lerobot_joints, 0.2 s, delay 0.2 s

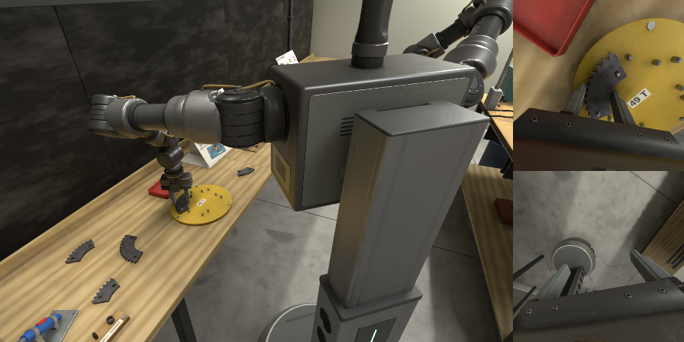R joints -40 130 15 133 -47 3 153, 368 -410 229, 0 0 -100, 0 -100 0, 110. L joints 82 55 -120 93 -53 -6 -65, 459 449 26, 1 -1 -100, -20 -98 1, 45. Torso joints 814. Base. Camera -453 357 712, 82 -20 -54, -25 -97 -3
{"right_j1.pos": -40.2, "right_j2.pos": 130.4, "right_j3.pos": 14.9, "right_j4.pos": 132.5, "right_j5.pos": -46.8, "right_j6.pos": 2.6, "right_j7.pos": 153.3, "right_grip.pos": 100, "left_j1.pos": 82.4, "left_j2.pos": 55.4, "left_j3.pos": -120.4, "left_j4.pos": 93.1, "left_j5.pos": -52.9, "left_j6.pos": -6.1, "left_j7.pos": -64.7, "left_grip.pos": 41, "t1.pos": 814.0, "forward.pos": 0.0, "left.pos": 0.0, "turn_left.pos": 0.0}

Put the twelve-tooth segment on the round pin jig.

{"right_j1.pos": -40.3, "right_j2.pos": 130.5, "right_j3.pos": 15.0, "right_j4.pos": 132.4, "right_j5.pos": -46.8, "right_j6.pos": 2.6, "right_j7.pos": 153.4, "right_grip.pos": 100, "left_j1.pos": 82.1, "left_j2.pos": 55.2, "left_j3.pos": -120.4, "left_j4.pos": 92.6, "left_j5.pos": -52.8, "left_j6.pos": -6.1, "left_j7.pos": -64.8, "left_grip.pos": 52, "t1.pos": 814.0, "forward.pos": -0.1, "left.pos": 0.0, "turn_left.pos": 0.0}
